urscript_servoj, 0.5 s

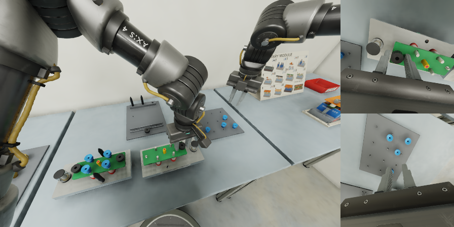R joints 132 28 -127 93 -73 35 8, 550 -280 1044, 0 0 -100, -63 -78 0, 24. L joints 134 -10 -117 114 -42 27 -125, 372 -39 960, 0 0 -100, -35 94 0, 34. Torso joints 651. Base. Head 1 43. Camera 133 2 1352, 73 1 -68, 2 -100 0
servoj([2.3009, 0.4803, -2.2232, 1.6292, -1.2701, 0.6141, 0.1363]) # right
rq_move(200) # right
servoj([2.3306, -0.1737, -2.0346, 1.9871, -0.7272, 0.4652, -2.1733]) # left
rq_move(175) # left
set_torso([0.651])
set_base([0.000, 0.000, 0.0000])
set_head([0.0203, 0.7507])

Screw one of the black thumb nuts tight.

servoj([2.3002, 0.4818, -2.2229, 1.6317, -1.2693, 0.6122, 0.1378]) # right
servoj([2.2635, -0.1459, -1.9589, 1.9809, -0.8442, 0.4458, -1.0898]) # left
set_base([0.000, 0.000, 0.0001])
set_head([0.0173, 0.7503])
